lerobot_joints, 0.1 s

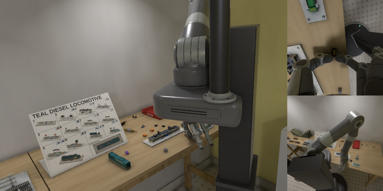R joints 81 56 10 139 -155 19 -73, 160 -263 12, 0 0 -100, -81 59 0, 6, tips 0 -18 158, 30 114 166, 0 11 160, -30 113 166. Torso joints 964. Base. Camera -180 792 596, 48 -83 -29, -87 -48 -9
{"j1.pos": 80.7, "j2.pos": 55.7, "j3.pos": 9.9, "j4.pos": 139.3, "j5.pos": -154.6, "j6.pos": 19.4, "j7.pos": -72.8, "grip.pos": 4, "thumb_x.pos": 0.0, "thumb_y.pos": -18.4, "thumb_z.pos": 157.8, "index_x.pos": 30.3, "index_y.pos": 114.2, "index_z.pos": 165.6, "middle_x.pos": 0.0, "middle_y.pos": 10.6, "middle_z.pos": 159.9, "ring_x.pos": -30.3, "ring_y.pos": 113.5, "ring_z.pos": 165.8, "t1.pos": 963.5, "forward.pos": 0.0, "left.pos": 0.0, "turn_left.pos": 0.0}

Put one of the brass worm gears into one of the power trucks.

{"j1.pos": 81.0, "j2.pos": 54.9, "j3.pos": 10.3, "j4.pos": 139.6, "j5.pos": -152.9, "j6.pos": 19.0, "j7.pos": -74.3, "grip.pos": 0, "thumb_x.pos": 0.0, "thumb_y.pos": -14.0, "thumb_z.pos": 155.7, "index_x.pos": 30.3, "index_y.pos": 108.8, "index_z.pos": 169.0, "middle_x.pos": 0.0, "middle_y.pos": 2.1, "middle_z.pos": 155.9, "ring_x.pos": -30.3, "ring_y.pos": 105.5, "ring_z.pos": 170.8, "t1.pos": 962.5, "forward.pos": 0.0, "left.pos": 0.0, "turn_left.pos": 0.0}
